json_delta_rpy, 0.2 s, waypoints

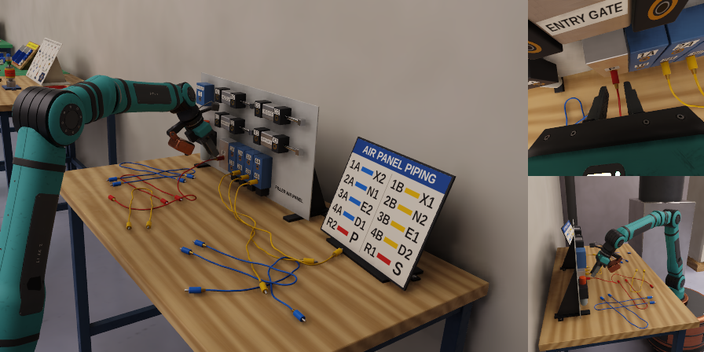R 701 564 119, 53 12 -84, 22 -98 0, 28. Base. Camera 193 -1059 617, 38 87 -32, 92 -38 5

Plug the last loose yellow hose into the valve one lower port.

{"arm": {"position": {"x": -40.7, "y": -14.1, "z": 21.7}, "rotation": {"roll": -0.1, "pitch": 0.1, "yaw": -3.6}}}
